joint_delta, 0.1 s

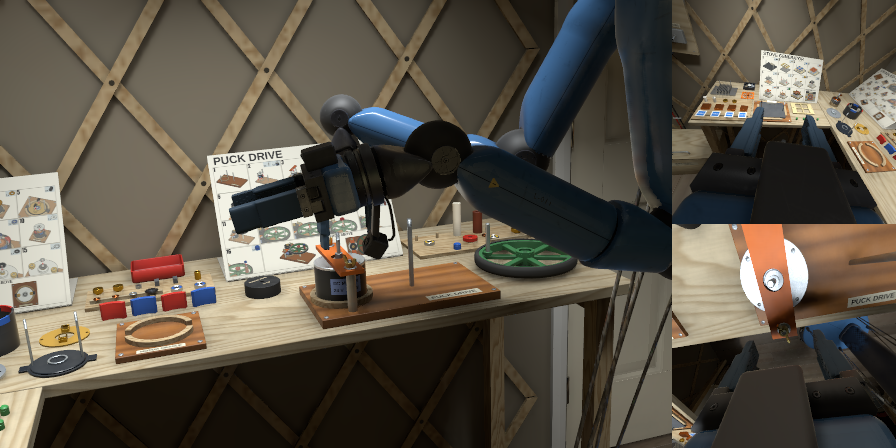R joints -14 21 92 1 -112 69, 540 -103 160, 0 1 -100, -82 -57 -1, 79. L joints 25 -17 137 0 -42 0, 482 403 344, 89 41 -20, 42 -91 0, 56. Torso joints 796. Base. Camera 119 1093 531, 34 -91 -26, -94 -33 -7

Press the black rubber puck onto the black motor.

R498507504497485500513 B500500500
